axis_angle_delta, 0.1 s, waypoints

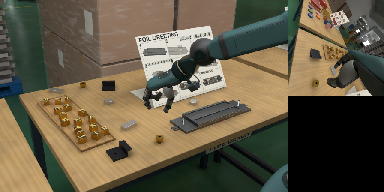R 502 137 994, 14 -12 -98, 88 48 7, 23, tips 15 20 125, 16 73 125, 6 44 74. Base. Camera -53 817 1450, 60 -67 -43, -74 -67 1

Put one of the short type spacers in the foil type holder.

position: 2.4 -8.6 -1.0; rotation: -0.83 -0.51 -0.23 8.8; gripper: 1.5; thumb: 0.0 0.4 0.0; index: 0.0 -0.4 0.0; middle: 0.0 0.0 -0.1
